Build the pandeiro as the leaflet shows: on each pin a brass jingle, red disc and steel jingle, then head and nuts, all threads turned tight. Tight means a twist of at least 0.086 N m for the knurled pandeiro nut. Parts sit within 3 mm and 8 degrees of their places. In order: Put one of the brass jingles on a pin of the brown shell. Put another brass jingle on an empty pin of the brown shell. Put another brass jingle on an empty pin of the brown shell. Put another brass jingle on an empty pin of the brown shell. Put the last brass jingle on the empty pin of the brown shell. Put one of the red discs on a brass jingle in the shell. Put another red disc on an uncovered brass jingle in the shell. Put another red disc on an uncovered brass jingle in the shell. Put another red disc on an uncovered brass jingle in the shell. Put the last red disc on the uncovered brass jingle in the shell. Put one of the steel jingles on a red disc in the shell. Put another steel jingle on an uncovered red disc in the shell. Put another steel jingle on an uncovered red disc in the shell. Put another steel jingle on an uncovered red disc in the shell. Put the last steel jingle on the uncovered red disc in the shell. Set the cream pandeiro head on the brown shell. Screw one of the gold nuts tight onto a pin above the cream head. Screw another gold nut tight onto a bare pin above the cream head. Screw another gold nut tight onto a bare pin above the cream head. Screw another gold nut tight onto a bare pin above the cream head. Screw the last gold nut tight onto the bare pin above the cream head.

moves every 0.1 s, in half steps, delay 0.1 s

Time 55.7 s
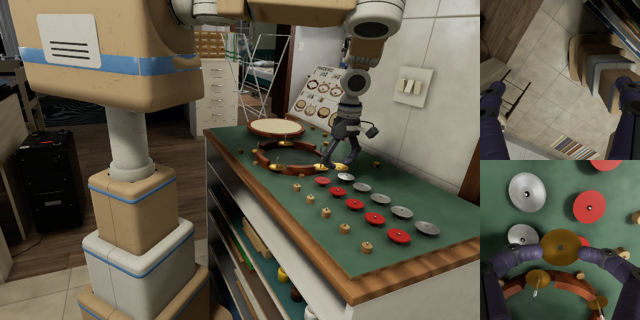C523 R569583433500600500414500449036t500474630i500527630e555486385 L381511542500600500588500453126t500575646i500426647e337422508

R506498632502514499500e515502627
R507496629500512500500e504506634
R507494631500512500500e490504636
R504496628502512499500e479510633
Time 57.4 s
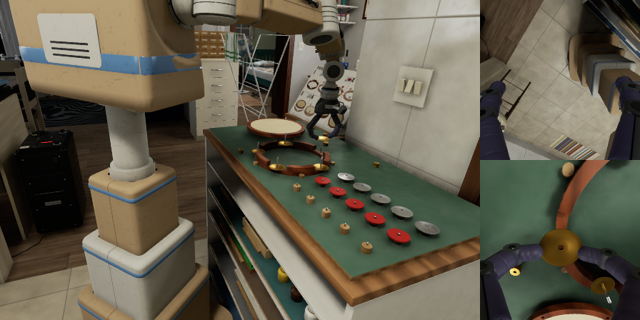C523 R573583490500600500406500467036t500474630i500527630e547491447 L381511542500600500588500453126t500575646i500426647e336422507

R497514497
R497524497
R497540497
R497544497
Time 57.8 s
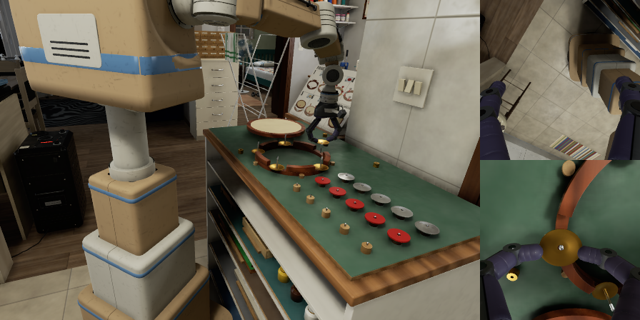C523 R573588489500600500406500467036t500474630i500527630e544496450 L381511542500600500588500453126t500575646i500426647e336422507

R497534497
R497518497
R497506497
hold
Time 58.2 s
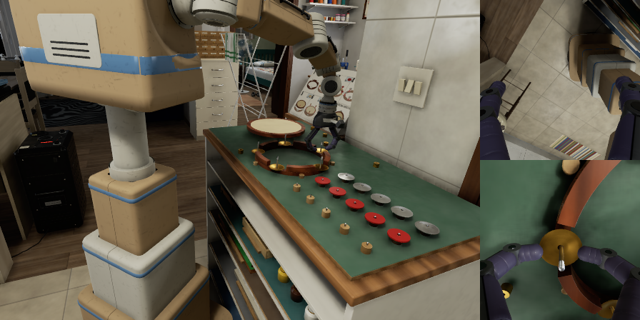C523 R573595489500600500406500467036t500474630i500527630e542500452 L381511542500600500588500453126t500575646i500426647e336422507

hold
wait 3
R496494493
hold
R496496493
